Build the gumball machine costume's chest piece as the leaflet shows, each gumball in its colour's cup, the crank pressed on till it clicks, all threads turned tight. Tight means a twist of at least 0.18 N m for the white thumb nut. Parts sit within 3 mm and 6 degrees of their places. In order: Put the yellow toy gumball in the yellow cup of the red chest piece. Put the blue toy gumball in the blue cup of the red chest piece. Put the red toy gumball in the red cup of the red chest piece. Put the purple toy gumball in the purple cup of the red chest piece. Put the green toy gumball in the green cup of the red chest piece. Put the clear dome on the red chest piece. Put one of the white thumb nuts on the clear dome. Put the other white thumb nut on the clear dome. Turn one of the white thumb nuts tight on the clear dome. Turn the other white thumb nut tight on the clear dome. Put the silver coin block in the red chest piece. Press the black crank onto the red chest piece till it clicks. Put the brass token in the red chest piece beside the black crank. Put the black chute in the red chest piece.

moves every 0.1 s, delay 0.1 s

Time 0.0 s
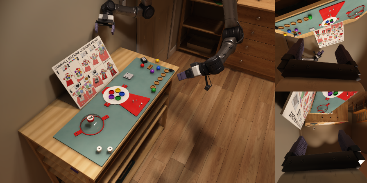C543 R453668564489554417599506491094e522667647 L568687478428563528438458434094e645657534

hold
R500500499
R501501494500498501500
R502501484500496503500
R503502473500493505500
R504502463500490507500e486502477
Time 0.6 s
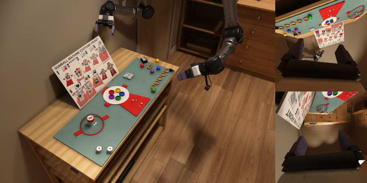C543 R453669560491554416600509495094e520667644 L568688478428563528438458434094e645657534

R506501455501487509500e483502471
R509499446501484512500e479500466
R511498440501481515500e475498463
R514497435502479518500e473495459
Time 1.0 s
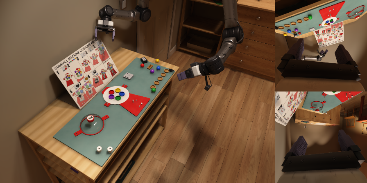C543 R456669540500555416596523516094e511667630 L568687478428563528438458434094e645657534

R517494432502478521500e472492455
R518492431503477524500e471487454
R518491433504476526500e469483453
R516489437504475529500e469479453
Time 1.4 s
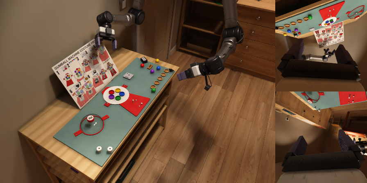C543 R463667511509560420574549546094e498662611 L568687478428563528438458434094e645657534

R514489442505475531500
R510488448505476532500
R505488454506478532500
R499488460507480532500e475469463
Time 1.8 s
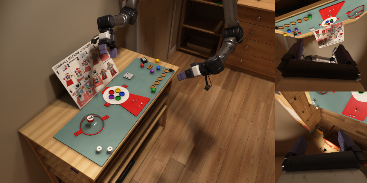C543 R468662487507570429526568569094e487651593 L568687478428563528438458434094e645657534

R494488466507482531500e476469468
R489488472506484529500e479470472
R487488478506486526500e483472477
R485488482506488523500e486474480
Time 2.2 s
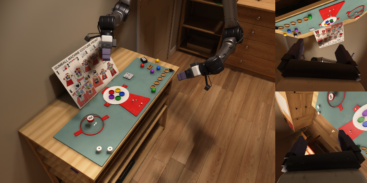C543 R465657473492577436478561576094e478639581 L568687478428563528438458434094e645657534

R485489486506491519500e489478484
R487491490505494515500e492483488
R491493494503496510500e494488493
R495496497502498506500
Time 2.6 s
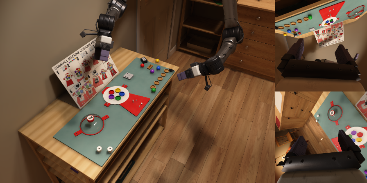C543 R459653468479578441455546577094e474631575 L568687478428563528438458434094e645657534

hold
R500501500500500500500
hold
R500500500
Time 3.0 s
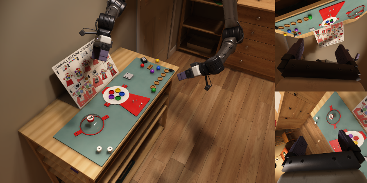C543 R458652467477578442452543576094e474630575 L568688478428563528438458434094e645657534

L500501502499501500460
L498504509496503500460
L496508520491506500460
L493514535485511500500
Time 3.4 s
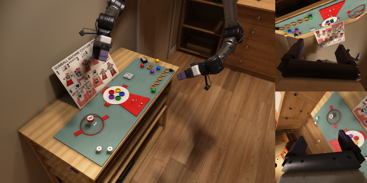C543 R458652467477578441452543576094e474630575 L567689481429564528436456437094e647657537

L491519547480516500500
L490522555477519499461
L490523557476521499500
L489523557476522498500
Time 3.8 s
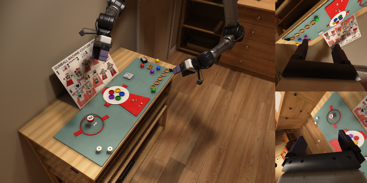C543 R458652467477578442452543576094e474630575 L564697501435573523424442470063e652660549

L489523557477523498500
L489523558478523498500
L490524558478524497500
L489523558479524497500
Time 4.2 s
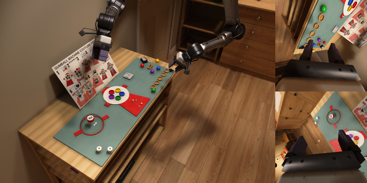C543 R458652467477578442452543576094e474630575 L559707525444581517420442516046e656661559

L489522557480525496500
L490523557481525495500
L490523557481526495500
L490523557482527495500
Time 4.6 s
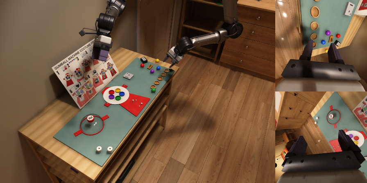C543 R458652467477578442452543576094e474630575 L555716549454588511432458559046e653662567

L489523557483527494500
L489523557484527493500
L489522557485527493500
L490521555486526493500
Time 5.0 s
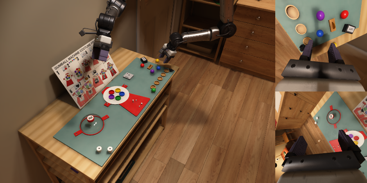C543 R458652467477578442452543576094e474630575 L551726574465594504460481589046e645665575

L491519549488524493500
L493514537491519495500
L496509523495512497500
L499504511498506498500
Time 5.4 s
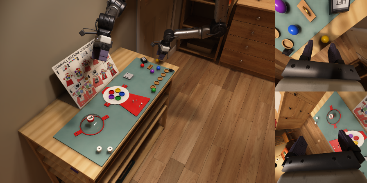C543 R458652468477578442452543576094e474630575 L547733592473596498489499599046e637666580

hold
hold
hold
hold
L499504500
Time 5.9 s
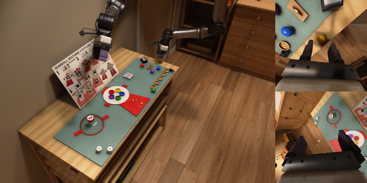C543 R458652467477578441452543576094e474630575 L547734594474597498492500600046e636666580

L497509499
L495515499500499500500
L495519499
L495519500
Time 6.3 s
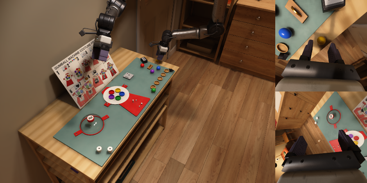C543 R458652467477578441452543576094e474630575 L546738594474597498491500600046e633667581

L496516499500500500479
L496511499
L499506500
L500502500
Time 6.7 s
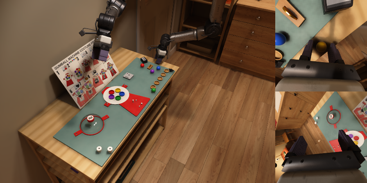C543 R458652467477578441452543576094e474630575 L544744593474597498491500600046e630667581

L500501501
hold
hold
L500500500
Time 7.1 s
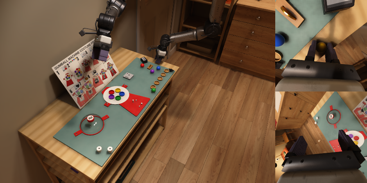C543 R458652467477578441452543576094e474630575 L544745594474597498491500600029e630667581

hold
L500500500500500500496
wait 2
L500495502500502500500
L499489505500504500500
L497481512500510500500
L494476519500516499500
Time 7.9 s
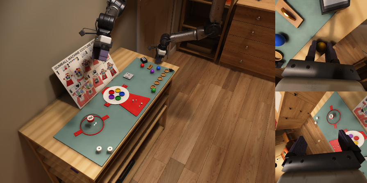C543 R458652467477578441452544576094e474630575 L544742595474597499495500600029e630667580

L492474526500522499500
L490476531501526500500
L490480532501527500500
L491485530500525500500e483501492
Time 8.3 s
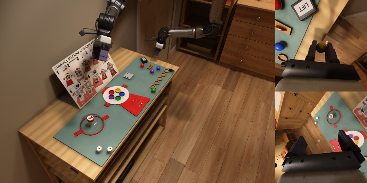C543 R458652467477578441452543576094e474630575 L541731606476597507528500596029e627668578

L493490524500519501500
L496495515500513501500
L498497507501507500500
hold
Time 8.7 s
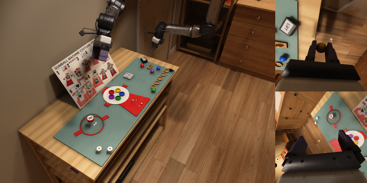C543 R458652467477578441452543576094e474630575 L538728615478597513552500586029e622668576

L500500500
hold
hold
hold
B502500500
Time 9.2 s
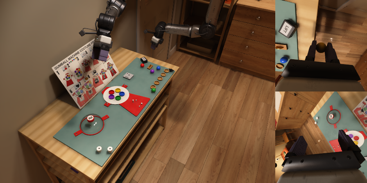C543 R458652467477578441452543576094e474630575 L538728615478597514552500585029e622668576

B508500500
B516500500
B525500500
B534500500
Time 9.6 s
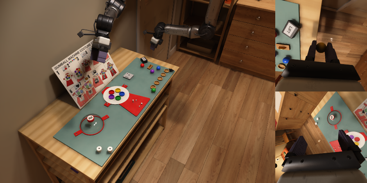C543 R455653463477578441452543576094e471630570 L535728611478597514552500585029e619668571

B542500501
R499499499 B549500501
B555500501
B561500500
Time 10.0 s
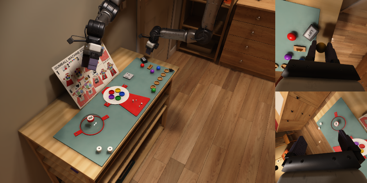C543 R445653445477578441452543576094e461630553 L525728593478597514552500585029e609668554

B565500500
B568500500
B571500501
B572500501
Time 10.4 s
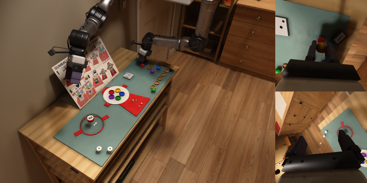C543 R430652421477578441452544576094e446630528 L510728569478597514552500586029e594668530

B573500501
B572500501
B571499501
B568499500
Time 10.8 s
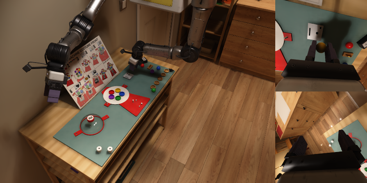C543 R415652394478578441452544576094e430630502 L494728542478597514552500586029e578668504

B563500500
B558500500
B552500501
B546500501
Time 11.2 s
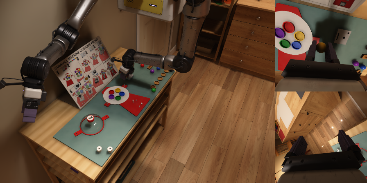C543 R402652373478578441452543576094e417630480 L481728521478597514552500586029e565668483

B539500501
B531499500
B522499500
B513500500
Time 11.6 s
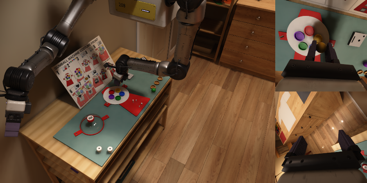C543 R394652361478578441452543576094e410630468 L473728509478597514551500586029e558668471

B505501500
hold
hold
hold
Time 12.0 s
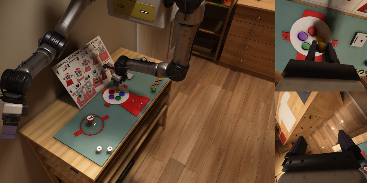C543 R394652360478578441452543576094e409630467 L473728508478597514551499586029e557668470

hold
hold
hold
R500502500 L500502500
R500508500e500508500 L500508500e500508500
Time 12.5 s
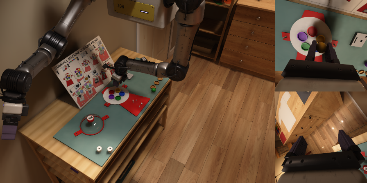C543 R394653360478578441452544576094e409630467 L473728508478597514551500586029e557668470

R500513500e500514500 L500513500e500514500
R500513500e500514500 L501512500e500514500
L500505500
hold
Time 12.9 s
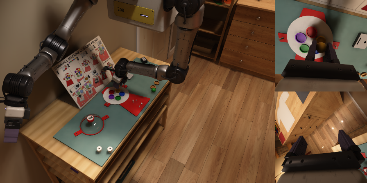C543 R394657360478578441452543576094e410635467 L474732508478597514551500586029e557672470

hold
hold
hold
L500502501
L500504501
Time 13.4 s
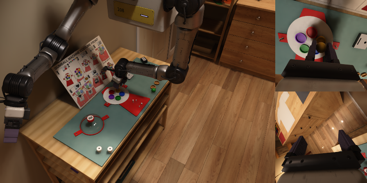C543 R394657359478578441452543576094e410635467 L473732508478597514551500586029e557672470

L500505501
L500505501
hold
hold
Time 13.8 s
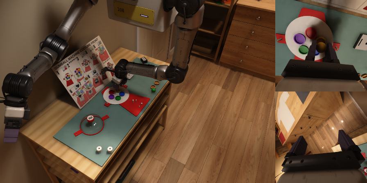C543 R394657360478578441452543576094e410635467 L473734509478597514551500586029e557672470

L500500500
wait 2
L500503500
L500505500499501500500
L500508500
L500511499
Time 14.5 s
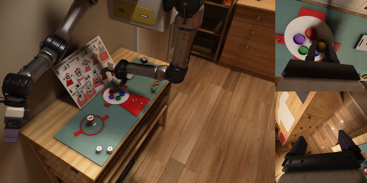C543 R394657360478578441452543576094e410635467 L473736509478597513552500585029e556672471

L500511499
L500509500
L500506500
L500505500
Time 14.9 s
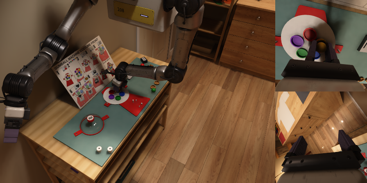C543 R394657360478578441452543576094e410635467 L473740509478597513552500585029e555672471

hold
hold
hold
L500500500500500500510
L500500500500500500507
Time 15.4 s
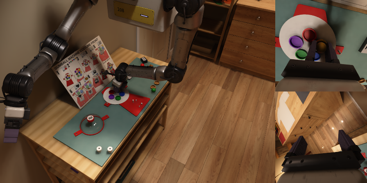C543 R394657360478578441452543576094e410635467 L473741509478597513552500585029e555672471

hold
hold
hold
hold
